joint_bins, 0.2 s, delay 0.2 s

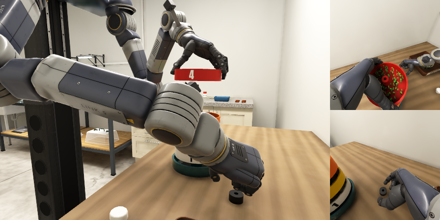R joints 42 46 -72 52 94 -49 -22, 581 -148 59, -18 56 -81, 95 31 0, 27, tips 15 18 124, 15 75 126, 6 44 74, -10 40 66, -22 39 59. L joints 1 28 -25 114 15 -93 43, 472 -1 279, 0 -47 -88, -100 0 0, 96, tips 16 25 117, 21 -117 118, 4 -116 120, -12 -112 119, -29 -108 100. Torso joints 723. Base. Camera 605 -563 268, -38 91 -16, 92 38 -1

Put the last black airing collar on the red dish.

128 128 128 128 128 128 128 71 128 128 128 128 128 128 128 128 128 128 128 128 128 128 128 130 122 127 130 125 134 125 255 128 128 128 128 128 128 128 128 128 128 128 128 128 128 128 128 128 128 128
